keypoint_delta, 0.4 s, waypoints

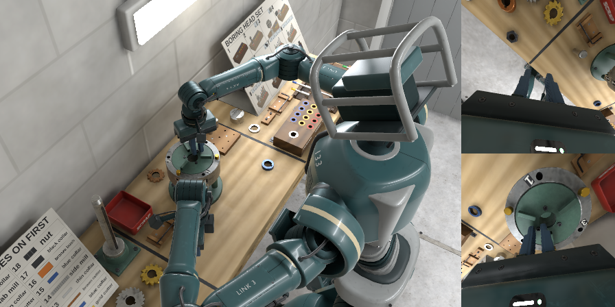R -103 1059 931, 0 100 0, -88 0 -47, 12. L -87 1021 589, 0 100 0, 0 0 100, 30. Base. Camera 1219, 0 76 65, 100 0 0

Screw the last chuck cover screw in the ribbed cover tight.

R501500500474500516523500483 L500500500 B500500500
